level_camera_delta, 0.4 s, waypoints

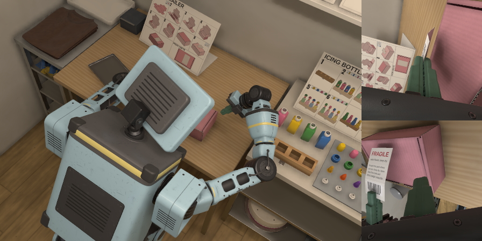R 284 1286 978, -56 81 17, 71 57 -42, 0. L 138 1270 1004, 44 50 74, -26 87 -42, 0. Base. Camera 1445, 6 81 58, 100 -7 0

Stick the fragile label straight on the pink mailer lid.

R476512521 L497518495500500500501 B500500500
